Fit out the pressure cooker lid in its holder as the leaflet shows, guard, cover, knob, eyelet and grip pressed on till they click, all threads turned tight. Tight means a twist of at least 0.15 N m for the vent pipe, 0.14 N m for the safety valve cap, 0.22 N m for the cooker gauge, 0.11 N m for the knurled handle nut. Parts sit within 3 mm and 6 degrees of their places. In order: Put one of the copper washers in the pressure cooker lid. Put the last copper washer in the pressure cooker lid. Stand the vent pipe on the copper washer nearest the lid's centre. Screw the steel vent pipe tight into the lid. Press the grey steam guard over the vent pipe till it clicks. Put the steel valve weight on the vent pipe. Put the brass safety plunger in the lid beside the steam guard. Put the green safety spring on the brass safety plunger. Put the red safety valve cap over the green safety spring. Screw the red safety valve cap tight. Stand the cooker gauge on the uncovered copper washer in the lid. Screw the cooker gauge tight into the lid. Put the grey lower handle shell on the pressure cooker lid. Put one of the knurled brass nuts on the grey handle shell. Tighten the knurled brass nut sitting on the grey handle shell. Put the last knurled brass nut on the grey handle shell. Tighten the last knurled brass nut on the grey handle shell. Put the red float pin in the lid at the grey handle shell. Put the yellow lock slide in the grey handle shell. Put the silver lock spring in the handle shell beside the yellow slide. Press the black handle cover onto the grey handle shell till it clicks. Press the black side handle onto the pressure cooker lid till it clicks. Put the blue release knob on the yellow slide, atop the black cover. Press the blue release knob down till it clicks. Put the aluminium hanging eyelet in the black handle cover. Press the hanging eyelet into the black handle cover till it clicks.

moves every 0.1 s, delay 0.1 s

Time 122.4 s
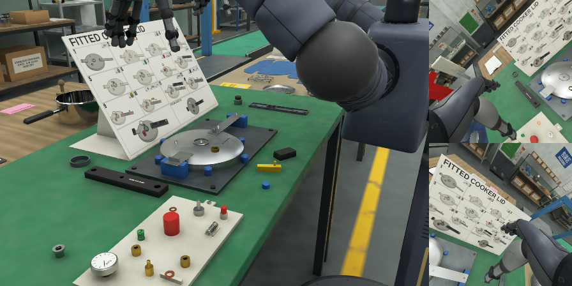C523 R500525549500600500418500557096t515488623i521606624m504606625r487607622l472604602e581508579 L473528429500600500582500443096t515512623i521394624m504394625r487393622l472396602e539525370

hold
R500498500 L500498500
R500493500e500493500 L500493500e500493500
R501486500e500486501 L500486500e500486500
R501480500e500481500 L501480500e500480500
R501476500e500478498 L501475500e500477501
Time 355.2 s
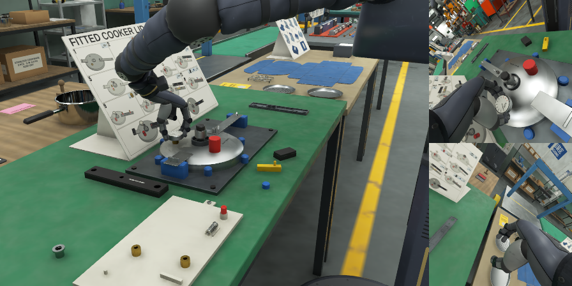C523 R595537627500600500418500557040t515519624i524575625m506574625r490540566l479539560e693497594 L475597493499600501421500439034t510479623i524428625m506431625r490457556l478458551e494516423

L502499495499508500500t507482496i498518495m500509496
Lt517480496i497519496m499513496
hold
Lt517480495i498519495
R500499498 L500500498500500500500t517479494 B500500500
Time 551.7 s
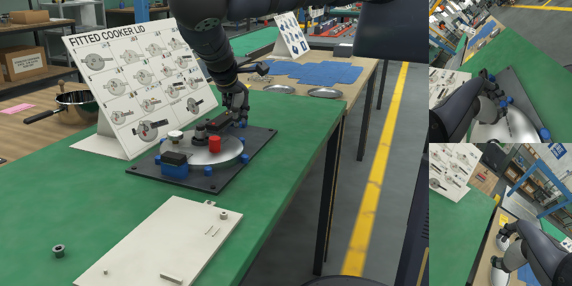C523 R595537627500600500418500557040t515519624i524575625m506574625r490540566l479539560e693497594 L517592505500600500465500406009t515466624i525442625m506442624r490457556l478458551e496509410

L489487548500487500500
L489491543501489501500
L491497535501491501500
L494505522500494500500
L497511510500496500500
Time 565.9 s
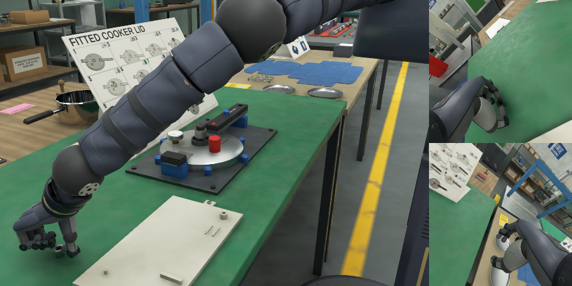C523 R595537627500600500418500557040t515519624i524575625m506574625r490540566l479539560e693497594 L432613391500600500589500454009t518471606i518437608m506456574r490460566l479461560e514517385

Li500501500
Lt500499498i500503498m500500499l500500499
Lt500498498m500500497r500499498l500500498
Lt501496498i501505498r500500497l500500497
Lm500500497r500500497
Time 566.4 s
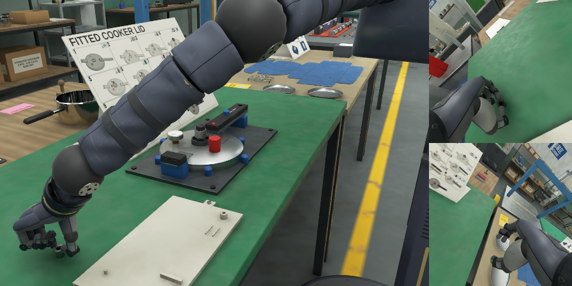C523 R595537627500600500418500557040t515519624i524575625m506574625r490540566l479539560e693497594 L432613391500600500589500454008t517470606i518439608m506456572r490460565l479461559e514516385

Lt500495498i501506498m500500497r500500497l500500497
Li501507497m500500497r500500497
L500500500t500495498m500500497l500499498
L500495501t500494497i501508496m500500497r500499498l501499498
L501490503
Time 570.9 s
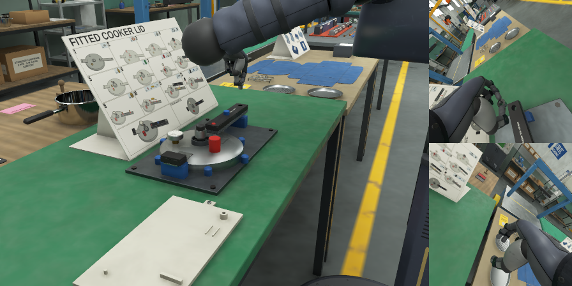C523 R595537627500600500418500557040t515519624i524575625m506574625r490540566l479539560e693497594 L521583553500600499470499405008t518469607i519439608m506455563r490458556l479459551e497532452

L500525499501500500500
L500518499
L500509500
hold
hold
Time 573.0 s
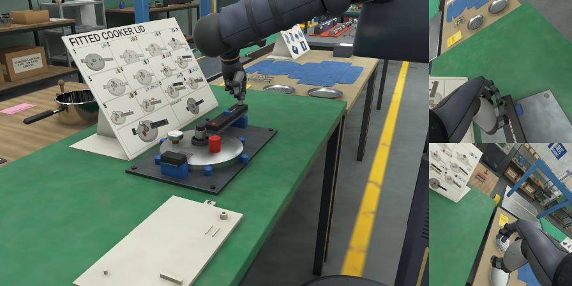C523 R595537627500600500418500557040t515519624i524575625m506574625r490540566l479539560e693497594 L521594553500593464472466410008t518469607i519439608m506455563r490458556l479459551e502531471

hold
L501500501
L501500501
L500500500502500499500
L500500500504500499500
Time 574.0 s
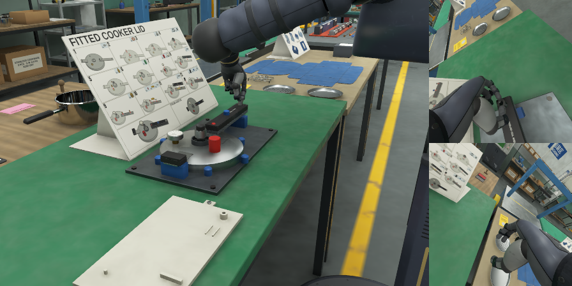C523 R595537627500600500418500557040t515519624i524575625m506574625r490540566l479539560e693497594 L521595554503597474471476407007t518469607i519439608m506455563r490458556l479459551e501533466

L500501498509500497500
L499501498508500497500
L499501498508500497500
Le498501491
hold
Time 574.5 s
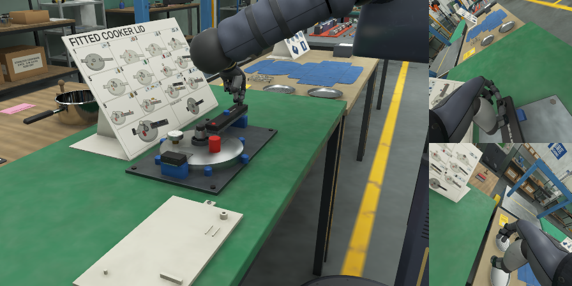C523 R595537627500600500418500557040t515519624i524575625m506574625r490540566l479539560e693497594 L521595553509599490470493405007t518469607i519439608m506455563r490458556l479459551e501538457

L500500500
hold
hold
hold
L500503500
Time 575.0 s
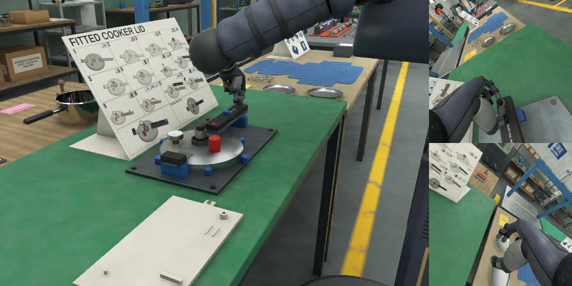C523 R595537627500600500418500557040t515519624i524575625m506574625r490540566l479539560e693497594 L521596553509599491470494405007t518469607i519439608m506455563r490458556l479459551e500537457

L500505500
L500504500
L500501500
hold
hold
Lt500495498i500504498
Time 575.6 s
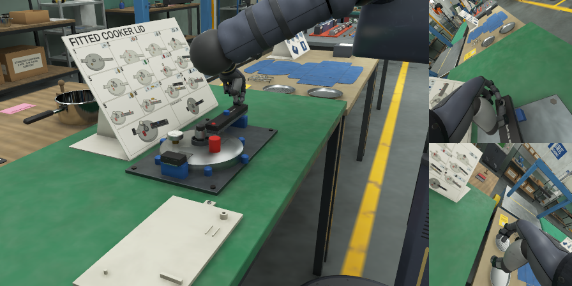C523 R595537627500600500418500557040t515519624i524575625m506574625r490540566l479539560e693497594 L521597553509599491470494405007t518469607i519439608m506455563r490458556l479459551e501538457

Lt499500500i500501500
Lt500502500i500498500
Lt500504501i500497500
Lt500505500i500494500m500500501r500500501
Li499495499m500501505r500502503l500501504
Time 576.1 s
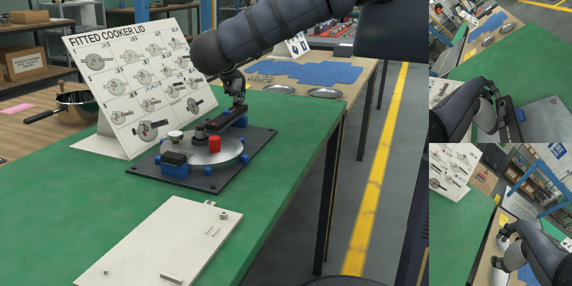C523 R595537627500600500418500557040t515519624i524575625m506574625r490540566l479539560e693497594 L521597553509599491470494405011t518472608i518437608m506455563r490458556l479459551e501538457

Lt499501499m500502507r500502506l500501503
Lm500501508r500501504l501503504
Lm500500506l501502503
Lr500500502l501501503
Lm500500502l500500502
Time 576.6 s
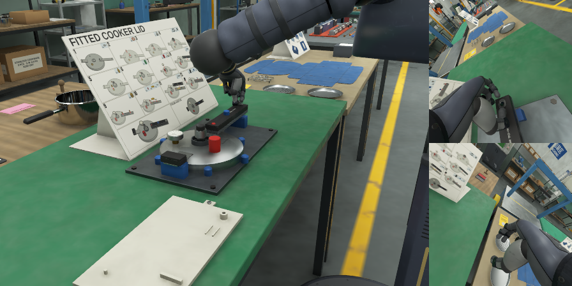C523 R595537627500600500418500557040t515519624i524575625m506574625r490540566l479539560e693497594 L521597553509599491470494405015t517474607i517432608m506456573r490459562l479461556e501538457

Lr500500502l500500502
Lr500500502
Lr500500502
L500501500r500500502l500499501
L500500499503500503500
L501498499507500507500
L502497498508500508500
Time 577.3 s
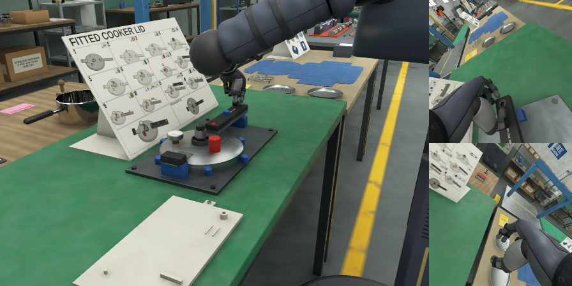C523 R595537627500600500418500557040t515519624i524575625m506574625r490540566l479539560e693497594 L521597553505600494470496405015t517474607i517432608m506457574r490460566l479461559e501538456

hold
L500500500
hold
Lt500495499i500505500
hold
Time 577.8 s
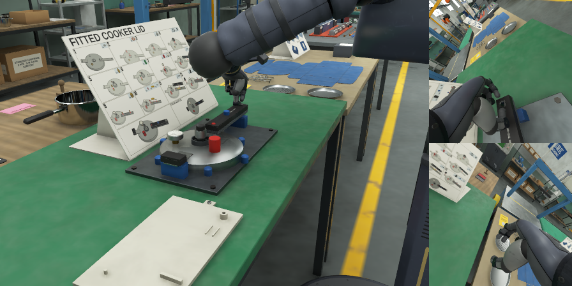C523 R595537627500600500418500557040t515519624i524575625m506574625r490540566l479539560e693497594 L521597553500600500470500404015t517474607i517433608m506457574r490460566l479461559e500538453

Lt500495500i500505500
Li501505500
Li501505500
Lt501499500i501505500
Lt500497500i500505500
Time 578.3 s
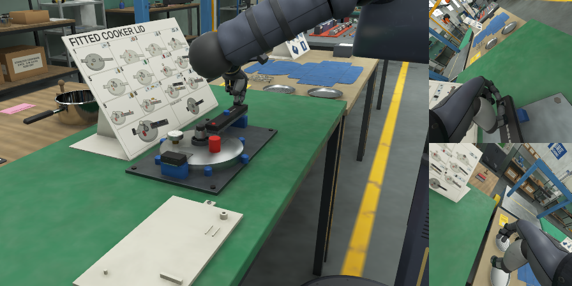C523 R595537627500600500418500557040t515519624i524575625m506574625r490540566l479539560e693497594 L521597553500600500470500404005t517468607i519441608m506457574r490460566l479461559e500538453

Lt500497500i500505500
Lt500496500i500505500
Lt500496500i500505500
Li500503500
Lt500497500
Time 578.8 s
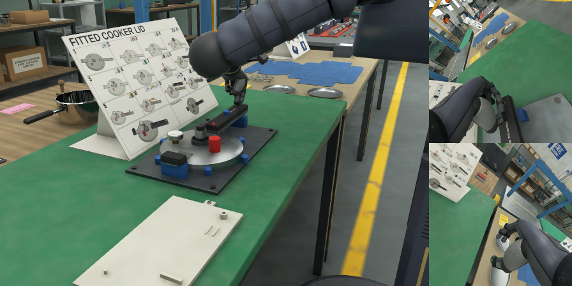C523 R595537627500600500418500557040t515519624i524575625m506574625r490540566l479539560e693497594 L521597553500600500470500404000t517463607i519448608m506457574r490460566l479461559e500538453

Lt500496500
Lt500495499
Lt500499499i500502499
Lt501498498i501504498m500500499r500500499l500500499
Lm500500497r500500497l500500498
L500501500m500500497l501500497
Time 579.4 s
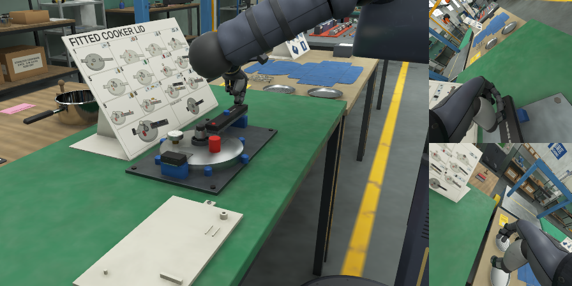C523 R595537627500600500418500557040t515519624i524575625m506574625r490540566l479539560e693497594 L521597553500600500470500404000t518460606i519449608m506457573r490460565l478461559e500538453

L500504500t500498499m500500497r500500497
L500506499m500500497r500499498l500499498
L500508499t500496498i500503498
L500510499t501493497i501506497m500500498r500499498l500499498
L500512499t501491496i501507496m500500497r500500497l500499498
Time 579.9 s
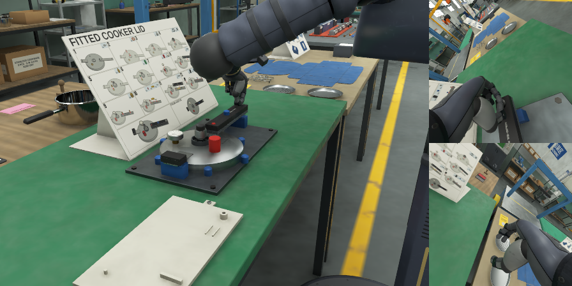C523 R595537627500600500418499557040t515519624i524575625m506574625r490540566l479539560e693497594 L521598553500600501470501404000t517461605i519450607m506456569r490459562l478460556e501539453

L499513499m500500497r500500497
L500512498m500500497r500499497l500499498
Lm500499497l500499498
Lr499499498
Lt501492497r499499498l500500498
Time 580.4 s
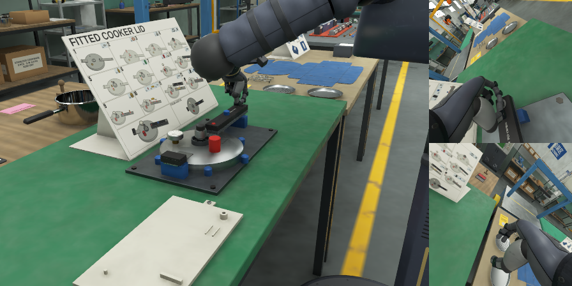C523 R595537627500600500418499557040t515519624i524575625m506574625r490540566l479539560e693497594 L521598554500600501471501404000t518460605i522450606m507456564r490458557l478458552e501539453

L501508497t501494498i499505498r500500499l500501499
L501501497t500502501i498498500m500501504r500502503l500500501
L500493498t500510502i498488502m500502508r500501505l500501504
L499486499t500513502i498483502m500500507r500501506l501502505
L500483500i498486501m500500506
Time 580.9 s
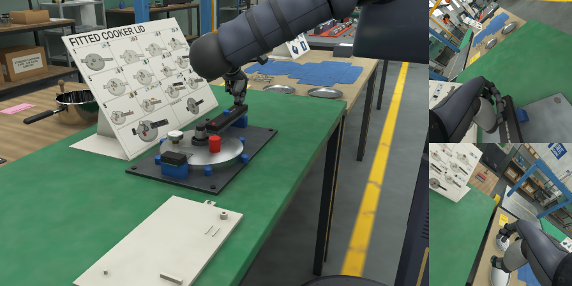C523 R595537627500600500418500557040t515519624i524575625m506574625r490540566l479539560e693497594 L521596553500600500471500404000t518465606i519443607m507457569r490459560l478459554e501539453

L500486500t500506500m500499504
L500490500r500500502l500500502
Lr500500502
Lr500500502
Lr500500502l501500502
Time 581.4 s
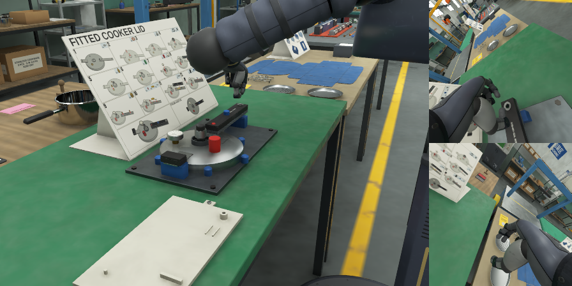C523 R595537627500600500418500557040t515519624i524575625m506574625r490540566l479539560e693497594 L521591553500600500470500404014t518474606i518433607m507456574r490459564l478460558e499536453

hold
L500495499
L500486499
L499477494e493487495
L497470486e490482487
L495468478
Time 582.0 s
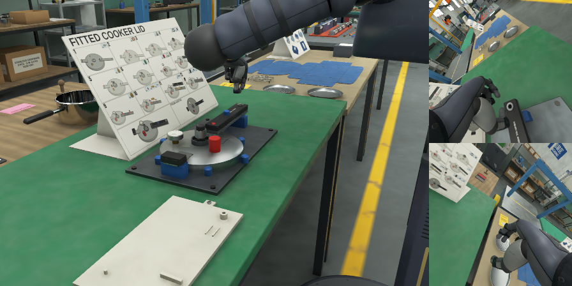C523 R595537627500600500418500557040t515519624i524575625m506574625r490540566l479539560e693497594 L521586553500600500471500404014t518474606i518433607m507456574r490459566l479460560e498533452

L494470473r500501500
L494475472
L494479475
L496487481
L497494487
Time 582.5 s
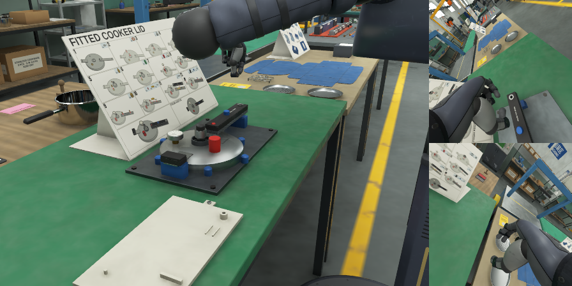C523 R595537627500600500418500557040t515519624i524575625m506574625r490540566l479539560e693497594 L518570538500600500471500404014t518474606i518433607m507456574r490460566l479460560e494525438

L498498492
hold
hold
hold
hold
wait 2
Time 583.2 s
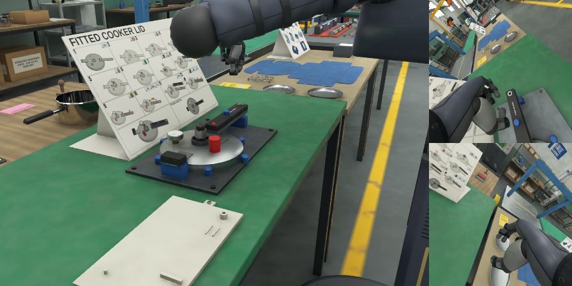C523 R595537627500600500418500557040t515519624i524575625m506574625r490540566l479539560e693497594 L517568535500600500471500404014t518474606i518433607m507456574r490460566l479460560e494524434

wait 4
L500501500
hold
L500500500
hold
hold
hold
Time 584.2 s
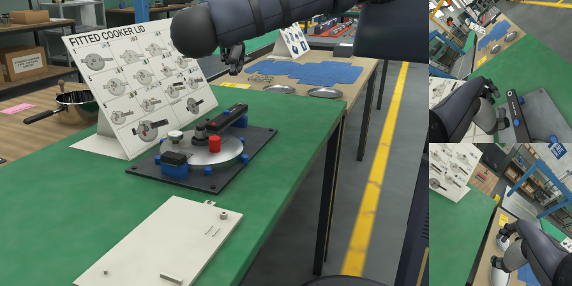C523 R595537627500600500418500557040t515519624i524575625m506574625r490540566l479539560e693497594 L517568535500600500470500404014t518474606i518433607m507456574r490460566l479460560e494524434

hold
hold
hold
hold
hold
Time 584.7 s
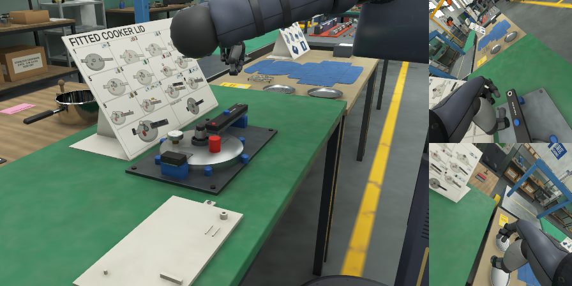C523 R595537627500600500418500557040t515519624i524575625m506574625r490540566l479539560e693497594 L517568535500600500470500404014t518474606i518433607m507456574r490460566l479460560e494524434

done
